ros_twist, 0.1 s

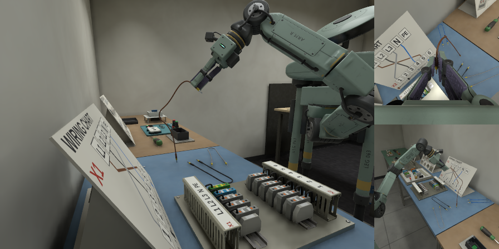R 728 -250 320, 46 -52 -72, -87 -44 -24, 6. Base. Camera 1168 170 307, -67 -72 -19, -73 69 -2

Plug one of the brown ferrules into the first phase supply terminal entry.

twist: {linear: {x: 0.066, y: 0.166, z: -0.120}, angular: {x: -0.14, y: 0.07, z: 0.16}}
gripper: {position: 0.000}
cmd_vel: {linear: {x: 0.000, y: 0.000}, angular: {z: 0.00}}
